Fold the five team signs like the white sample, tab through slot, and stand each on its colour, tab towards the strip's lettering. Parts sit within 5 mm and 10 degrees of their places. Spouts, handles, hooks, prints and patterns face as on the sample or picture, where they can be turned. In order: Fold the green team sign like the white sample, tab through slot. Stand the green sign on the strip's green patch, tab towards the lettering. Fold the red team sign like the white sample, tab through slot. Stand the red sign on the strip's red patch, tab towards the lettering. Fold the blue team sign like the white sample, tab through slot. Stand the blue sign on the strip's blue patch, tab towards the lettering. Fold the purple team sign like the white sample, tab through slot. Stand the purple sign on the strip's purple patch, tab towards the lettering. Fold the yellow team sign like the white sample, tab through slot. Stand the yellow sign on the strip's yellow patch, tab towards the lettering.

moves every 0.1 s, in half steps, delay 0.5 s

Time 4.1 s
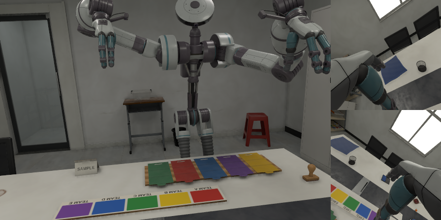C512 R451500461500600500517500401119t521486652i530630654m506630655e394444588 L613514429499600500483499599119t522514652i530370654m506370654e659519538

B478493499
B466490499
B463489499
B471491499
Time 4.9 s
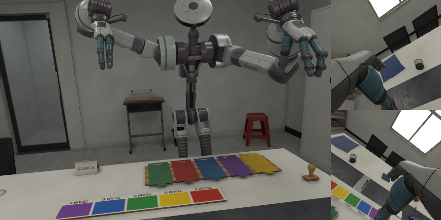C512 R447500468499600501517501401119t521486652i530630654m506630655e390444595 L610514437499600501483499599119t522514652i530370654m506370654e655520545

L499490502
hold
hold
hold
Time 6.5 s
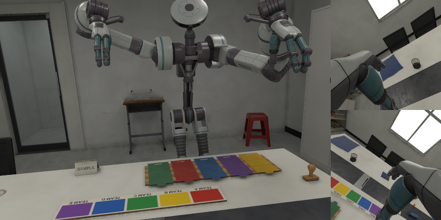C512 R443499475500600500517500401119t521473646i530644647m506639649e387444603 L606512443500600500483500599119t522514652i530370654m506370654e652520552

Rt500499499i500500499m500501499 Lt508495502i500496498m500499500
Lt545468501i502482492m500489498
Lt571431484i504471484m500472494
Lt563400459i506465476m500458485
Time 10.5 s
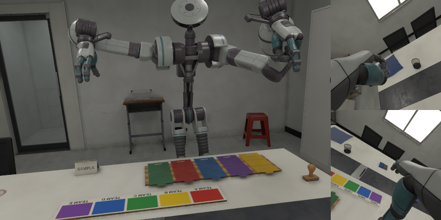C512 R424517484503600504505504400119t521455630i530659631m506660631e378463615 L606513443500600500483500599000t544404617i540364650m507450581e652519552

R519554506504496499500e498550487
R523542499504496499500e499540483
R528532497502496501500e501540484 Le499488504
R532542498504494499500
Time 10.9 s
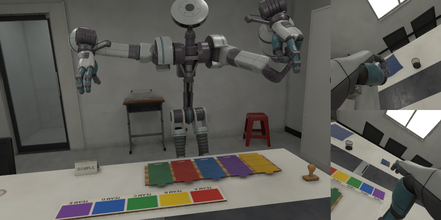C512 R423526486505600507505507400119t521455630i530659631m506660631e376471615 L606512443500600500483500599000t544404617i540364650m507450581e652520551

R539544498504494499500
R540534494502494501500
R540528492501492503500
R542530493503492503500e509530467
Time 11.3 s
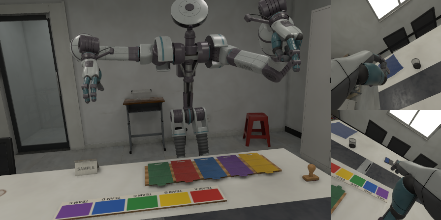C512 R427535487505599510507509401119t521455630i530659630m506660631e375480613 L606511443500600500483500599000t544404617i540364650m507450581e652519552

R544526494501492503500e508518469
R549520491501490503500
R554516491501490504500
R548510489499490504500e514514465
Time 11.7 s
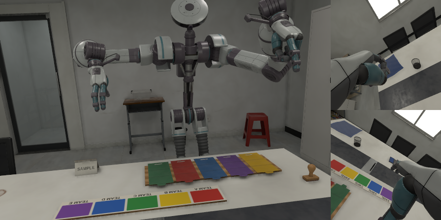C512 R434544486504599512512511401119t521455630i530659630m506660631e376489608 L606512443500600500483500599000t544404617i540364650m507450581e652519552

R542514495501492504500e512508470
R540512494501492504500e513508468
R537512496501492504500e512506470
R534510492499492504500e511504472
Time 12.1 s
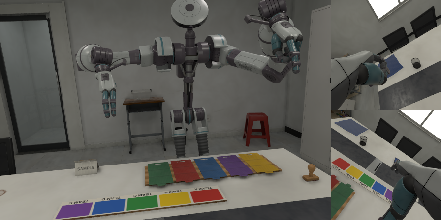C512 R443549485502599514518513402119t521455630i530659630m506660631e378494602 L606513443500600500483500599000t544404617i540364650m507450581e652520551

R532502492499494504500e510500476
R531506496501494504500e511502474
R527502496498494506500e510500478
R522502497499494504500e508498482
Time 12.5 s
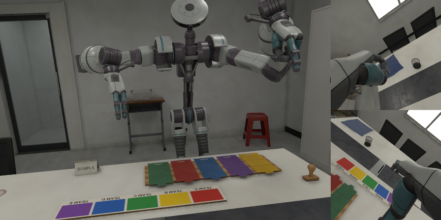C512 R452552484498599514523515404119t521455630i530659630m506660631e380497595 L606513443500600500483500599000t544404617i540364650m507450581e652519552

R520500496499494504500e508498484
R516498495e507498485
R514504496499498502500e506498487
R509502497499498502500
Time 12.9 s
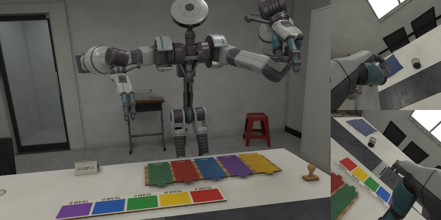C512 R458553482494599514527515405119t521455630i530659630m506660631e383497589 L606513443500600500483500599000t544404617i540364650m507450581e652519552

R507498498499498502500
R504500499
hold
hold
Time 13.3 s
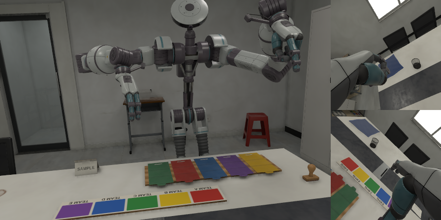C512 R462553481491599513529515406119t521455630i530659630m506660631e384497586 L606513443500600500483500599000t544404617i540364650m507450581e652519552

hold
hold
hold
hold
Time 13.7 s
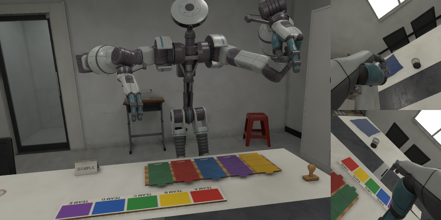C512 R463553481490599513530515406119t521455630i530659630m506660631e385497584 L606513443500600500483500599000t544404617i540364650m507450581e652519552

R499500502
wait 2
R504506501502498501500t500501501i500500501m500499501 L491512509499506502500
R508514503501496503500t500505503i500496504m500496504 L479526518498512506500
R511524504503496503500t500507507i500492507m500493507 L467544529498514506500
R515528505t500510510i500490509m500490509 L458552537497514508500
R517534506502498501500t500512510i500489510m500489510 L448560542499514508500
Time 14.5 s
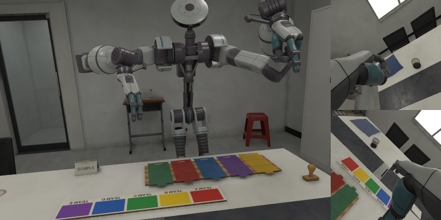C512 R463553481490599512530515406119t521455630i530659630m506660631e385497584 L606513443500600500483500599000t544404617i540364650m507450581e652519552

R516538508502498501500t500512508i500489509m500489509 L445566545499514508500
R517538506503496503500i500488508m500489508 L444568547498514506500
R517536506t500505503i500489507m500489507 L446568547498514506500
R519536506502498501500t500503502i500489507m500489507 L446568547500516506500
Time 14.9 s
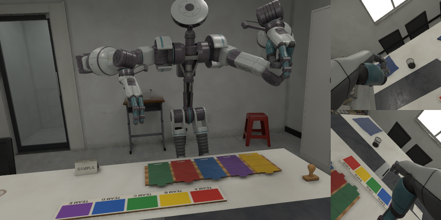C512 R465557482488598514532517407119t521461635i530654636m506655637e386498583 L601519447497600499491501600000t544404617i540364650m507450581e653525554

R517538506502498501500t500502501i500489506m500489505 L444568547499516508500
R517538506503496503500t500503502i500489504m500488503e506506487 L444568547499514508500
R517538506t500506503i500489502m500488501 L444568547499514508500
R519536506502498501500t500508505i500491501m500490501 L445568545499514508500e501548536
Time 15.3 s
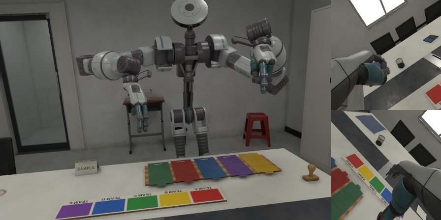C512 R469564483486598515534519408119t521474644i530640647m506641648e387500581 L589533457492600498501502600000t544404617i540364650m507450581e654538561

R519538506502496501500t500510505i500492500m500491500 L444568547499514508500
R517536506501496503500t500511504i500491500m500490500 L446568547498514506500
R517536506503498503500t500512502i500490500m500489500 L444568547498514506500
R517538506504498501500t500510501i500490500m500489500 L445566545497514508500
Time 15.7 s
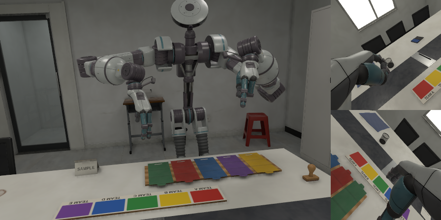C512 R472572484485597517535521409119t521478647i530626654m506627654e389502578 L577547467487599498512504599000t544404617i540364650m507450581e653550568

R517538506502496501500t500509500i500490500m500489500 L444568547499516508500
R517538506502496501500t500509500i500489500m500489500 L444568547499516508500
R516538508501498503500t500510500i500489500m500490500 L444566547497514508500
R516540508503498503500t500510500i500495500m500495500 L444568547497514508500
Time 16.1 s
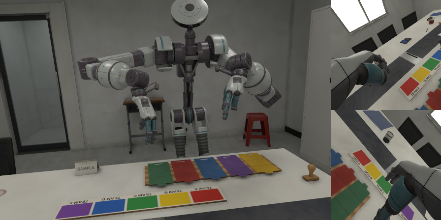C512 R476580485483597518537523410104t521490653i530614654m506614654e391505575 L566562477482598498522506597000t544404617i540364650m507450581e653561576

R517538506t500511500i500496500m500497500 L444568547498514506500
R516536503502496501500t500511500 L447568545500514506500
R513538504502496501500t500505500i501500500m500499500e511510487 L445570545499514508500
R513540504501496503500t501506500i500494500m500497500e513510485 L445568545497514508500
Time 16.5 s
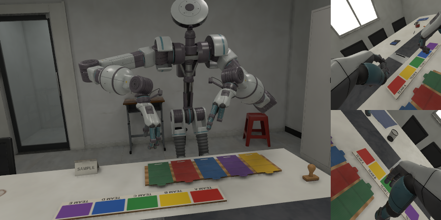C512 R480588486482596520539525411078t521502653i530601654m506600654e393508573 L554576486477597499532508594000t544404617i540364650m507450581e651570584

R513540504501498503500t500501500i500499500m500499500 L444568547497514508500
R513538504502498501500t500503500 L447566545497514508500
R511542506504498501500t500507500i500498500m500499500 L446572547497514508500
R509542503503496503500t500503500i500501500m500501500 L447572544497514508500
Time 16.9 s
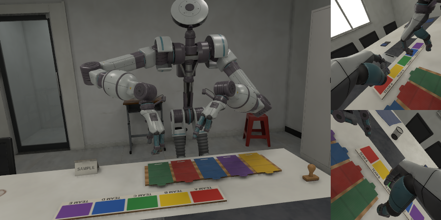C512 R483596488480596521540528413060t521515653i530596655m506596654e396512570 L542590496473596501541511591000t544404617i540364650m507450581e648578592

R509540503 L451574540498514506500
R508540503502498501500 L457582534498514506500
R506538500502496501500 L462584532497514508500
R504538501 L473580523497514508500
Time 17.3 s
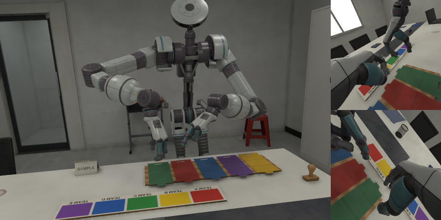C512 R485604489479595522541530414056t521518653i530594655m506594654e398515567 L530605506468595502550515586000t544404617i540364650m507450581e644585600

R504532501501498503500t500498500i500502500m500502500 L482570515499514508500
R502524501503498503500 L491554508499516508500
R503516499i500502500 L497538503498514506500
R500508500502498501500 L502520501499508504500
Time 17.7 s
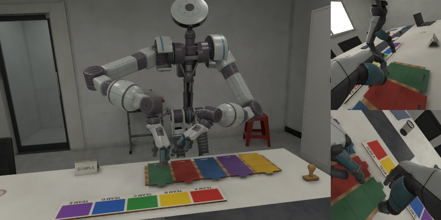C512 R487613489477594524543532415053t522521653i530595655m506595654e401519565 L520621514464593504557519580000t544404617i540364650m507450581e640590606

hold
hold
hold
hold
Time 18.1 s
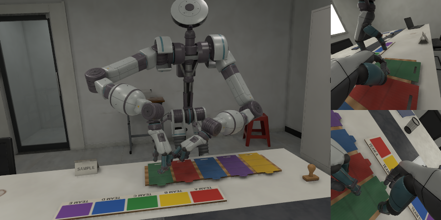C512 R488619489475593525544534417056t521520653i530596655m506597654e404522563 L516634518460591507565523573000t544404617i540364650m507450581e640591607

hold
R515518486496494499500e510504489 L503514499
R528534473491488495500 L504528499
R534546475492486493500 L504536501500502500500
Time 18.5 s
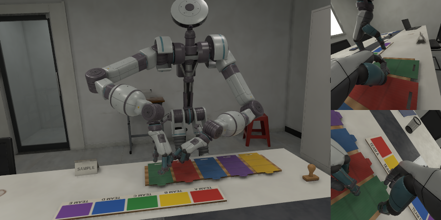C512 R488619489474593525544535417057t521519653i530597655m506597654e404522563 L516636518459591508566524571000t544404617i540364650m507450581e641590606

R527546482491488495500 L504526499
R518546496491494495500 L503520499
R511544504492498493500 L502518501
R504534508490500492500 L501516503
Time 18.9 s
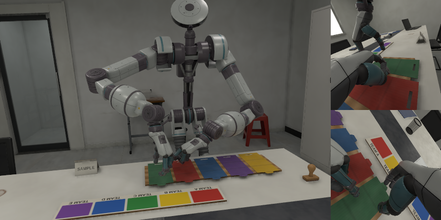C512 R489622488474594523547533418057t521519653i530597655m506597654e405523562 L517637518459591508566524571000t544404617i540364650m507450581e641590606

R499526508489500494500 L503518503
R496518507488500492500 L504518501e503498499
R495514509488500492500 L504518501e503498497
R497512508491500495500 L502516501i499503501
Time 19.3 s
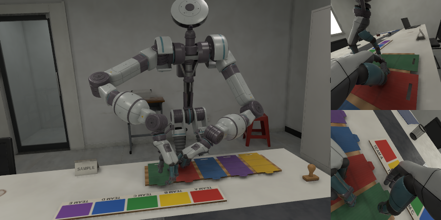C512 R495632484477596516553526420057t521519653i530597655m506597654e409528560 L517643518459591508567524571000t544404617i540364650m507450581e641590607

Li498504502
L498510499i497506503
Ri501501501
R499508502504500501500 Li496508503
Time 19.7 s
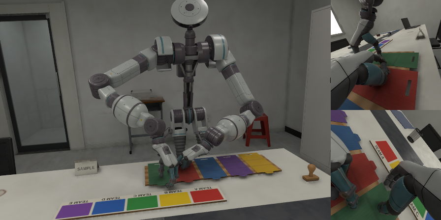C512 R495636485482598508555516418057t521519653i530596654m506597654e407531564 L518646518458591507566525571000t544404617i542361648m507450581e641590607

R498504506511500506500i501502501
R500502506519498513500 Li496508503
R504500501526498517500i502501500e534488456 Li496510504
R505498497529500520500i502499500 L499510497i496510504
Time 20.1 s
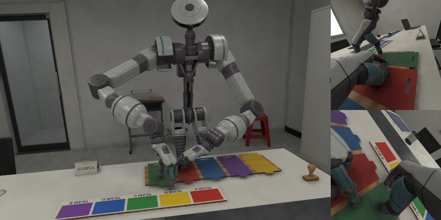C512 R495636485484599504555513417057t521519653i529596654m506597654e405532566 L518646518457590506566526570000t544404617i542360648m507450581e642590607

R506494496529500520500 Li496511504
R503488497527498520500i501499500
R502480501519498513500 Li495511504
R501474504507500504500i500497500
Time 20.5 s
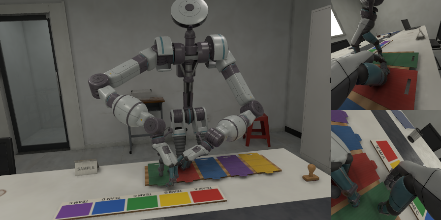C512 R495635486480597511554521419059t521519653i529599655m506597654e407531564 L518646518457590506566527570000t544404617i541360648m507450581e642590607

R497472509497500497500 Li495511504
R494472517490500492500i500495500
R494472525484506491500i500494499
R494472532481512487500i500493499 L500512500
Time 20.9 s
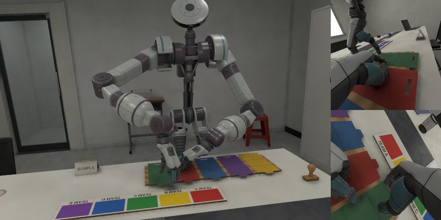C512 R495633486468590529550542424059t521519653i531600655m506597654e415529555 L518646518457590506566527570000t544404617i541362649m507450581e642590607

R493476540479518487500i500492499 Li495511504
R491480546479524487500
R486484548479528489500
R482490549479530489500e459492554
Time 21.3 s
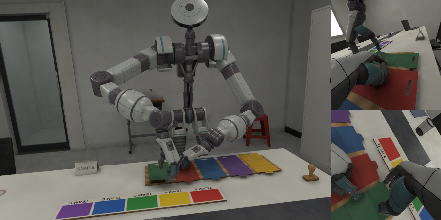C512 R495627488471592525551537422060t521519653i530601655m506597654e412527556 L517646518457590506566527570000t544404617i541363649m507450581e642590607

R478498552479530487500i500499501
R477500551480530483500i500500501 L500514500
R476502553479528482500i500501501 Li495510503
R478498552476524484500i500501500
